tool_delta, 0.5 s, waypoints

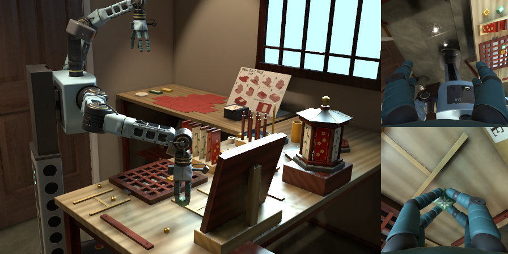R -16 695 1345, 1 100 0, -6 0 -100, 5, tips 19 -10 130, 19 11 131, -19 12 131, -19 -11 130. L -247 262 2107, 0 100 0, 45 0 -90, 112, tips 19 66 131, 19 -66 131, -19 -66 131, -19 66 131. Base. Camera 765, 0 30 95, 100 -2 0

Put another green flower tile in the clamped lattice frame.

R395350493500499496495t500507497i500488494m500488495r500511495 L500500500500500500500 B500500500
